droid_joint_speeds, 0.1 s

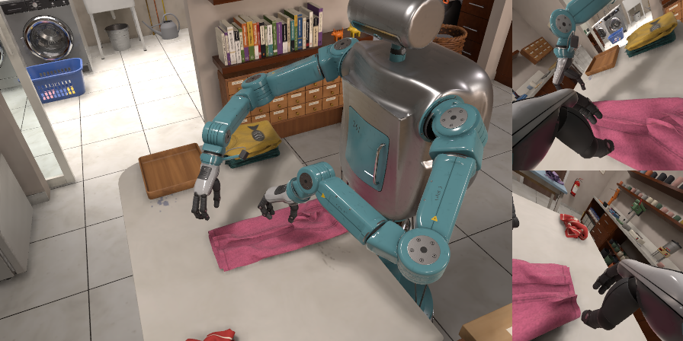R joints 75 27 -74 80 65 -51 11, 599 -63 107, 1 8 -100, 75 65 6, 43, tips 15 18 124, 21 76 125, 4 76 125. L joints 63 40 -68 122 52 -66 31, 427 58 123, -4 -7 -100, -69 73 -2, 43, tips 15 -18 125, 21 -76 126, 4 -76 125. Torso joints 302. Base. Camera 716 799 899, -23 -76 -61, -94 34 -7

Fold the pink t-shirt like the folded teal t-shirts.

[-0.08, -0.02, 0.06, -0.06, -0.10, -0.02, 0.41, 0.55, 0.000, 0.000, 0.000, 0.000, 0.000, 0.000, 0.000, 0.000, 0.000, -0.06, -0.09, 0.15, -0.42, -0.13, 0.07, 0.28, 0.55, 0.000, 0.000, 0.000, 0.000, 0.000, 0.000, 0.000, 0.000, 0.000, 0.000, 0.000, 0.000, 0.00]
